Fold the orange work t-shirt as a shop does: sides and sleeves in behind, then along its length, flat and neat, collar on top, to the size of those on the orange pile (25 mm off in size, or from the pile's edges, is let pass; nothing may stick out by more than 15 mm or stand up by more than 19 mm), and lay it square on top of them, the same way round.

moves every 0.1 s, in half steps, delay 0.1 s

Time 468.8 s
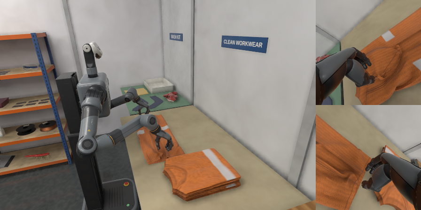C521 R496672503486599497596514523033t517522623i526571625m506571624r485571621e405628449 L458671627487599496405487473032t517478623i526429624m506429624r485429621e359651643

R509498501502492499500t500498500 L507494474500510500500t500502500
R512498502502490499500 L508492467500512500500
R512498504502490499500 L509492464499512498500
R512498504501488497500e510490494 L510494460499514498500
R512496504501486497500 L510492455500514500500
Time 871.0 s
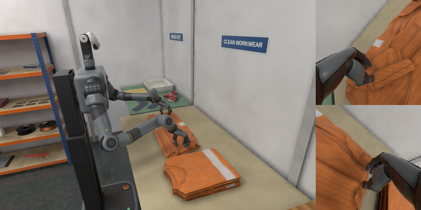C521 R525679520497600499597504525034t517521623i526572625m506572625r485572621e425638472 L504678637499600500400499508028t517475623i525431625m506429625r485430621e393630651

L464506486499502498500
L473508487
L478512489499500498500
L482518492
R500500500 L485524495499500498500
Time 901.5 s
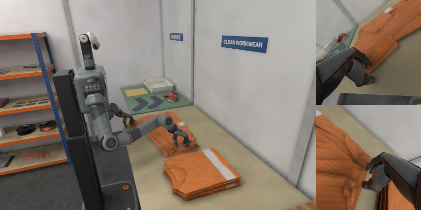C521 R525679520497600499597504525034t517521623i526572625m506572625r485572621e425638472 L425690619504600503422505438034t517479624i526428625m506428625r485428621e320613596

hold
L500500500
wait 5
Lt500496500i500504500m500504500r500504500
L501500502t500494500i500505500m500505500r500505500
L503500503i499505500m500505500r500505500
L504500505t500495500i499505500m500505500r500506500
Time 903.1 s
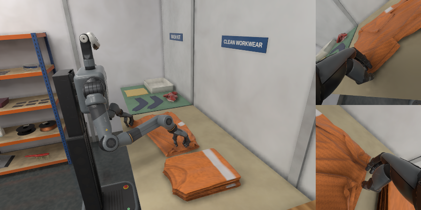C521 R525679520497600499597504525034t517521623i526572625m506572625r485572621e425638472 L427690620504600503422505438013t517469624i525440625m506439625r486440621e321615596

L503500503t500495500i499507500m500505500r501506500
L503502503t500495500i499507500m500506500r501506500
L503500503t500495500i499507499m500506500r501506499
L503500503t500494500m500506500r500505499
Lt500494500i500503499m500506500
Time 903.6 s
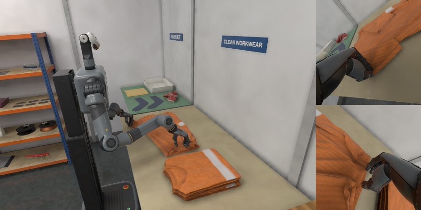C521 R525679520497600499597504525034t517521623i526572625m506572625r485572621e425638472 L428690620504600503422505438000t517462624i524449625m506447625r487450621e322616597

Lt500492499
Lt501492497i500503499m500503498
Lt502486495i499507497m500505497
L500502500t502482493i499510496m500507496
L500500500t502483494
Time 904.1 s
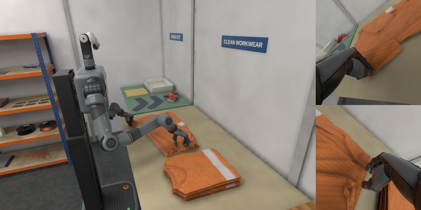C521 R525679520497600499597504525034t517521623i526572625m506572625r485572621e425638472 L428690621504600503422505438000t516459624i524450625m506449626r487453621e322616597

hold
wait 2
L500494500
L500488500
L500486500
L500486500
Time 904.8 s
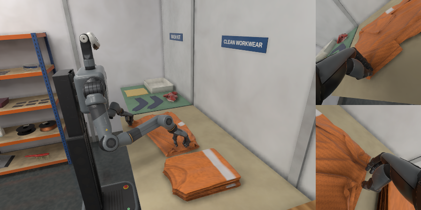C521 R525679520497600499597504525034t517521623i526572625m506572625r485572621e425638472 L428688621504600503422505438000t516459624i524451625m506450626r487453621e321616597

L500484500
L500484500
hold
hold
hold
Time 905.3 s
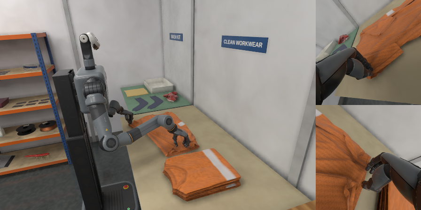C521 R525679520497600499597504525034t517521623i526572625m506572625r485572621e425638472 L428685621504600503422505438000t516459624i524451625m506450626r487453621e321615597

R500496500 L498494501
R500484500e500484500 L500482500e500484500
R500466500e500466500 L500468500e501468502
R500452500e500456500 L501454502e500458500
R500448500e502456499 L500450500e498456501
R500452500e502458499 L500452500e498456501
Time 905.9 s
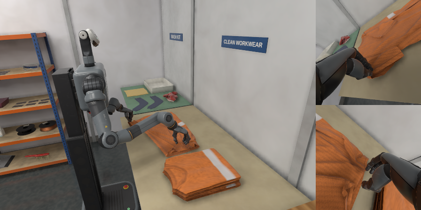C521 R525673520497600499597503525034t517521623i526572625m506572625r485572621e425632472 L428678621504600503422505438000t516459624i524451625m506450626r487453621e320608597

R500458500e500458500 L500456500e500458500
R500462500e500458500 L500460500e500460500
R500470500e498460501 L500468500e502462499
R500484500e496472501 L500484500e504474499
Le502490499
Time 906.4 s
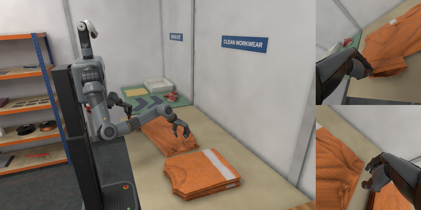C521 R525661520497600499597503525034t517521623i526572625m506572625r485572621e425620472 L428666621504600503422505438000t516459624i524450625m506450626r487453621e320597597

hold
hold
hold
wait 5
L501498502
L507488501498502501500
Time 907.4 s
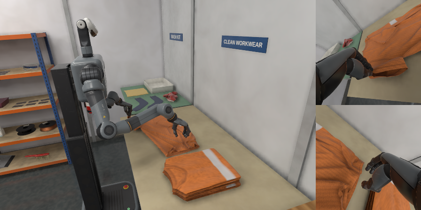C521 R525661520497600499597504525034t517521623i526572625m506572625r485572621e425619472 L428666621504600503422505438000t516459624i524450625m506450626r487453621e321596597

L514476503498506501500
L519468505499510503500
L524466506499510503500
L529464508499512503500
L533462508498514501500
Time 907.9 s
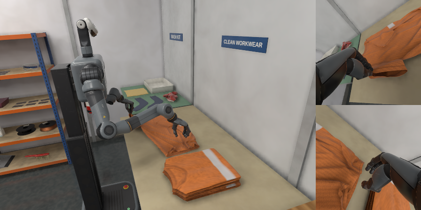C521 R525661520497600499597504525034t517521623i526572625m506572625r485572621e425619472 L432660622503600502418503443000t516459624i524450625m506450626r487453621e322598603

L538462508498514501500
L542462509499514503500
L548462511499514503500
L550464512499516503500
L555468513499516503500
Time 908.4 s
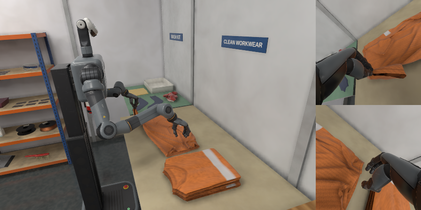C521 R525661520497600499597503525034t517521623i526572625m506572625r485572621e425619472 L444648624501600500411501455000t516459624i524450625m506450626r487453621e334609616

L559472513499516503500e571538553
L564476515500518504500
L567480516499518503500
L569486515499518503500
L569492515499518503500t501500500i500499500m500497500r500496500
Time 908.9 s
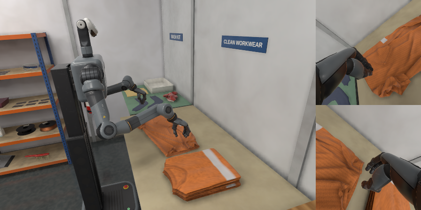C521 R525661520497600499597503525034t517521623i526572625m506572625r485572621e425619472 L460642628498600499405498469000t516458624i524450625m506452625r487453621e351617627

L569498515499518503500
L569502515499518503500
L569508517499516503500t501497499i500502499m500500499
L569514515499516503500i500502499
L566520514501518502500
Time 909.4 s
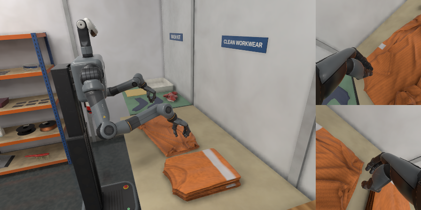C521 R525661520497600499597503525034t517521623i526572625m506572625r485572621e425619472 L480643633494600499401494487000t516459624i524448625m506449625r487449621e376620638

L564524513501518502500t501497499m500501500
L558528511501516502500i500503499
L554532511501514502500t501497499
L549534510499514503500
L545536510499514503500
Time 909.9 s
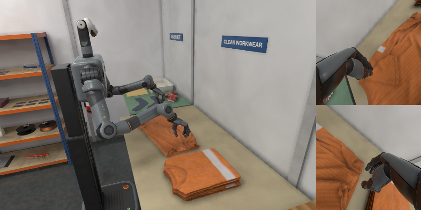C521 R525661520497600499597503525034t517521623i526572625m506572625r485572621e425619472 L497650636491600500400491502000t516458624i524448625m506449625r487449621e391617642

L540538510500514500500
L536538509500514500500i500502499
L531536507501512502500
L527534504501510502500
L525530503500510500500
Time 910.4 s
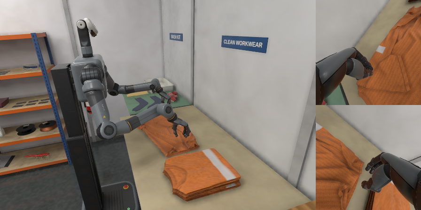C521 R525661520497600499597504525034t517521623i526572625m506572625r485572621e425619472 L506659639488599501402488514000t516458624i524448625m506449625r487449621e400615643

L519526503500508500500
L510516503502504499500
hold
L498500501
hold
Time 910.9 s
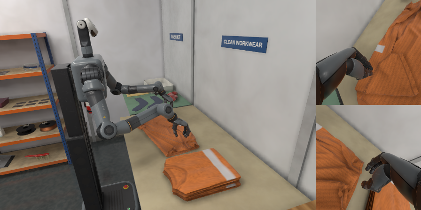C521 R525661520497600499597504525034t517521623i526572625m506572625r485572621e425619472 L511665639488599502403488519000t516458624i524448625m506449625r487449621e404614642

hold
Lt500497499
hold
Li500502500
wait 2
Lt501498499i500501499
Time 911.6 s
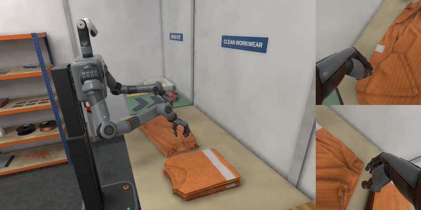C521 R525661520497600499597504525034t517521623i526572625m506572625r485572621e425619472 L510665639488599502403488519000t516458624i524448625m506449625r487449621e404614642

Li500501499
hold
Lt501496498i500502499
hold
L487498494499498498500t500502500i500497500m500496500r500495501
L472496490499496498500t500514501i501486501m500484502r499487501
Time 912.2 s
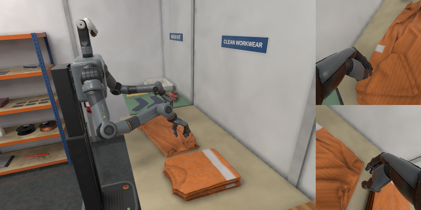C521 R525661520497600499597504525034t517521623i526572625m506572625r485572621e425619472 L510665639488599502403488519000t516458623i524447625m506449625r487448621e404614642

L462494487499494498500t500523500i502481501m500480501r499483500
L457494485500492496500t500520500i502481500m500482499r498482500
L453496484500492496500
L448496482500492496500
L445498481500492496500t501501500i500499500m500498500
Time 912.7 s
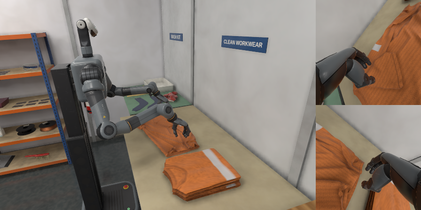C521 R525661520497600499597504525034t517521623i526572625m506572625r485572621e425619472 L499664635492600502401492513039t516481623i526425625m506426624r485426621e392618641

L442500480499490496500
L438500480498490494500
L435502479500490494500
L435504477500488496500
L435506477500488496500
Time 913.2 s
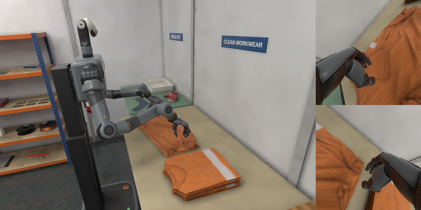C521 R525661520497600499597504525034t517521623i526572625m506572625r485572621e425619472 L482664630497600501400497503040t517482623i526425625m506425624r485425621e373620636

L435508477500490494500
L433512479500490494500
L435514479500488496500
L437516478500488496500
L440518479500490494500
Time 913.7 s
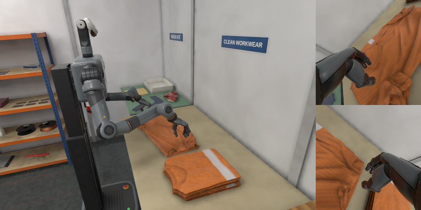C521 R525661520497600499597504525034t517521623i526572625m506572625r485572621e425619472 L465667624503600501400503492040t517482623i526425625m506425624r485425621e352618625

L443520482500490496500
L446518483500490496500
L449520482500492496500
L455522484500492496500
L458522487500492496500
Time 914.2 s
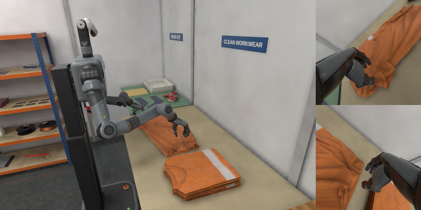C521 R525661520497600499597504525034t517521623i526572625m506572625r485572621e425619472 L450672619508600502402508484040t517482623i526425625m506425624r485425621e336611612

L463518489499492496500
L470516490499494498500
L483512494
hold
L500500500
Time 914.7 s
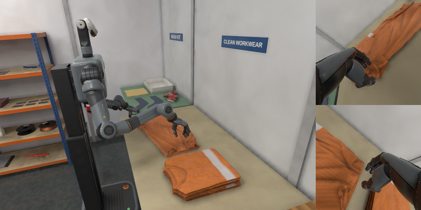C521 R525661520497600499597504525034t517521623i526572625m506572625r485572621e425619472 L442676616510600502403510479040t517482623i526425625m506425624r485425621e329606602

hold
L500500500
L500508500
L503516501499500498500
L503524501501500497500e507506501
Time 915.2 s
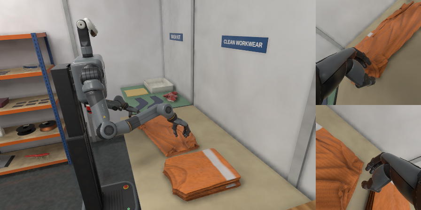C521 R525661520497600499597504525034t517521623i526572625m506572625r485572621e425619472 L442677616510600502403510479040t517482623i526425625m506425624r485425621e329606602

L502530499e507506508
L502530499501500497500e509508505
L503530501e509508496
L503526501e509508496
L504520499e507506501
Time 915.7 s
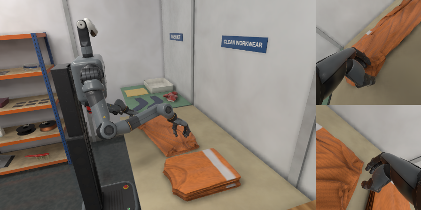C521 R525661520497600499597504525034t517521623i526572625m506572625r485572621e425619472 L443685616512599502403512479040t517482623i526425625m506425624r485425621e331608602

L502514499e503502503
Le501500502
L498500501
hold
hold
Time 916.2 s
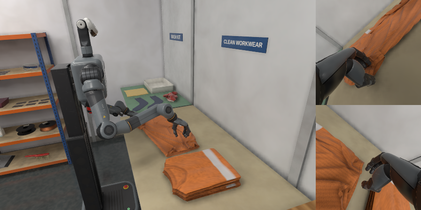C521 R525661520497600499597504525034t517521623i526572625m506572625r485572621e425619472 L443687616512599503403512479040t517482623i526425625m506425624r485425621e333609603

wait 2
L500502500
L500504500
L500504500
hold
L500502500
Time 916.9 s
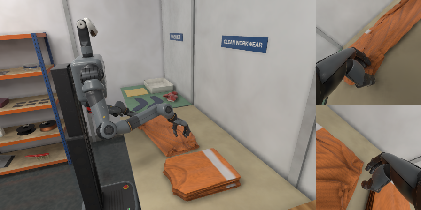C521 R525661520497600499597504525034t517521623i526572625m506572625r485572621e425619472 L443688616512599503403512479040t517482623i526425625m506425624r485425621e333609602

L500504500
L500504500e500502506
L500504500e499502513
L500504500e500500515
L500504500e500500511
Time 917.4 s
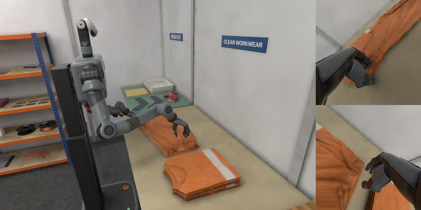C521 R525661520497600499597504525034t517521623i526572625m506572625r485572621e425619472 L443689616512599503403512479040t517482623i526425625m506425624r485425621e333609604

L500504500e501500504
Le500502500
hold
hold
hold
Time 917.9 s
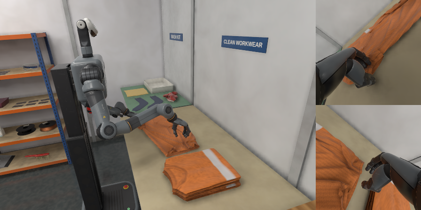C521 R525661520497600499597504525034t517521623i526572625m506572625r485572621e425619472 L443689616512599503403512479040t517482623i526425625m506425624r485425621e333609605

hold
Li500501499
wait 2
Li500499500
Lt500496500i500503500m500504500r500505500
L503500501m500505500r501506500
Lt500496500m500505500r501506500
Lt500497500i500503500m500505500r501506500
Lt500497500m500505500r501506500
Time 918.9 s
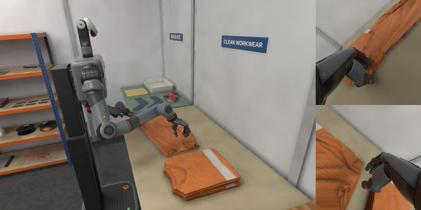C521 R525661520497600499597504525034t517521623i526572625m506572625r485572621e425619472 L443689616512599503403512479032t517478623i526428624m506430624r485431621e333609605

Lt500497500i500503500m500505500r501506500
Lt500497500i500503500m500505500r501506499
Lt500497500m500505500r501506499
Lt500496500i500503501m500505500r501506500
Li500503501m500505500
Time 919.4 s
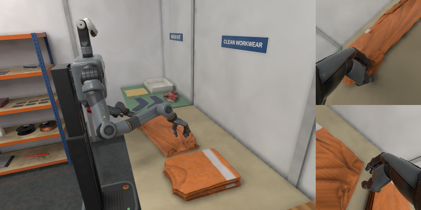C521 R525661520497600499597504525034t517521623i526572625m506572625r485572621e425619472 L443689616512599503403512479021t517473623i525433624m506438625r486441621e333609605

L500502500t500496500i500504500m500505500r500505500
Lt500496500i499506500m500505500r501506500
Lt500496500i499506500m500505500r501506500
Lt500496500i500505500m500505500r501506500
Lt499496500i499506500m500505500
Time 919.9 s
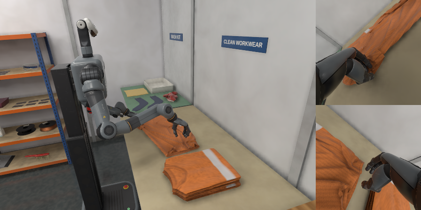C521 R525661520497600499597504525034t517521623i526572625m506572625r485572621e425619472 L443689616512599503403512479008t517468623i525440625m506445625r487449621e333609605

Lt499496500i499506500m500506500
Lt500496500i499506499
L500502500t500495500i499507499m500504499
Lt500494500i499506499
Lt500493500
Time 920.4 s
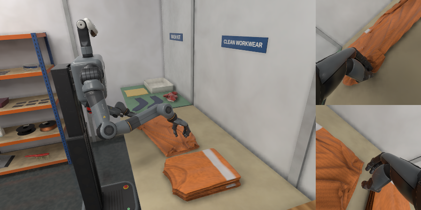C521 R525661520497600499597504525034t517521623i526572625m506572625r485572621e425619472 L443689616512599503403512479000t517464624i524447625m506450625r487452621e333610605

Lt501495499i500503499
Lt501488496i499506498m500505498
L498500501t502482493i499510496m500506497
Lt502480493i499511496m500507497
L500502500t502484494i499509496
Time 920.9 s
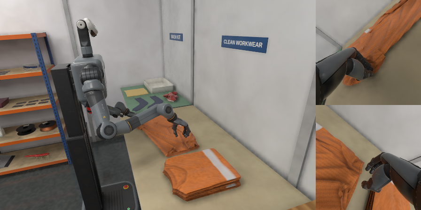C521 R525661520497600499597504525034t517521623i526572625m506572625r485572621e425619472 L443689616512599503403512479000t516458623i524451624m506453625r487452621e333609605

hold
L503500501
hold
L503500501
hold
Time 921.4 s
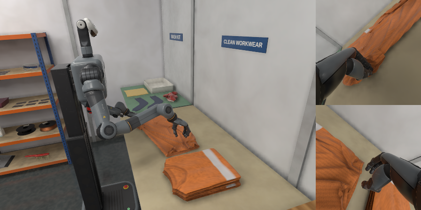C521 R525661520497600499597504525034t517521623i526572625m506572625r485572621e425619472 L444690616512599503403512479000t516457623i524450625m506453625r487452621e333610605

L502502499
L502502499
L503500501
L503500501
L503500501
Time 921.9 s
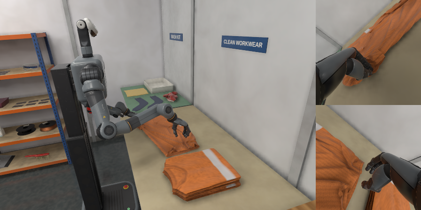C521 R525661520497600499597504525034t517521623i526572625m506572625r485572621e425619472 L444690616512599503403512479000t516457623i524450625m506453625r487453621e334610605

L503502501
hold
L502500499
hold
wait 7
L500496500
